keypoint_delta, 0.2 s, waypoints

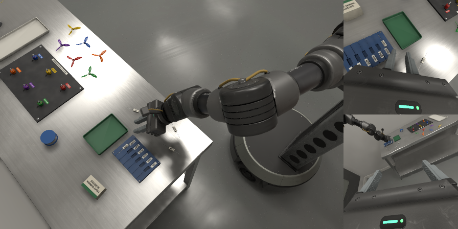R 413 607 912, -73 40 -55, -55 12 82, 110. L -114 860 372, -72 69 -2, -1 1 100, 26. Camera 925, 1 90 44, 100 -1 0

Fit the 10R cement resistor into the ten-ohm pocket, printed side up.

R500500500 L510499500509500529493500530
